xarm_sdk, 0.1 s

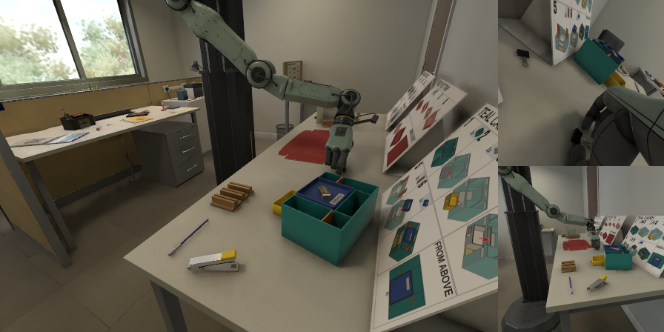R 42 613 778, 4 0 -100, 100 5 4, 17, tips 22 31 128, 23 82 130, 8 52 89, -13 48 80. Base. Camera 820 756 1154, -75 -52 -41, -55 84 -7
arm.set_servo_cartesian([41.8, 612.7, 777.6, 177.7, 0.3, 92.9])
arm.set_gripper_position(123)
arm.move_thumb(21.9, 31.3, 128.2)
arm.move_index(23.1, 81.7, 130.4)
arm.move_middle(8.2, 52.4, 89.2)
arm.move_ring(-13.2, 48.4, 79.6)
base.move(0.0, 0.0, 0.0)

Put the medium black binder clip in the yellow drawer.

arm.set_servo_cartesian([42.1, 612.3, 776.5, 177.7, 0.3, 93.0])
arm.set_gripper_position(114)
arm.move_thumb(21.9, 32.3, 129.2)
arm.move_index(23.1, 79.7, 130.4)
arm.move_middle(8.2, 52.4, 89.3)
arm.move_ring(-13.2, 48.4, 78.9)
